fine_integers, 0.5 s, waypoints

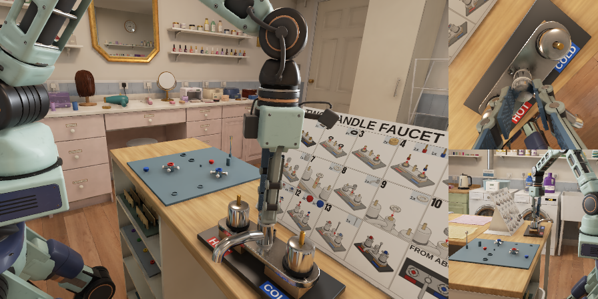R 391 -401 126, 0 0 -100, -54 -84 0, 28. Base. Camera 90 -685 362, 55 77 -31, 82 -57 3
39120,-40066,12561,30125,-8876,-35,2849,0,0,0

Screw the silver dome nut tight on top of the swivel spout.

39278,-40099,12555,21528,-22776,69,1900,3,-12,0
